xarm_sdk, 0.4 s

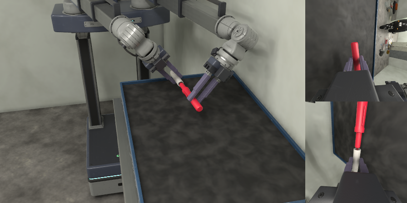R 743 180 1033, -20 61 -76, 8 -77 -64, 19. L 896 205 1031, 8 -63 -77, 7 -77 64, 21. Camera 1750 -51 1566, -85 12 -52, 16 99 -3
right.set_servo_cartesian([742.6, 180.2, 1032.7, -140.1, 6.0, 11.1])
right.set_gripper_position(204)
left.set_servo_cartesian([896.4, 205.1, 1031.1, 140.2, -1.1, 6.0])
left.set_gripper_position(218)

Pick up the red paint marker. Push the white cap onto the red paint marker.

right.set_servo_cartesian([754.6, 180.8, 1033.2, -140.3, 5.9, 11.0])
right.set_gripper_position(0)
left.set_servo_cartesian([896.2, 205.3, 1031.1, 140.2, -1.1, 6.0])
left.set_gripper_position(2)
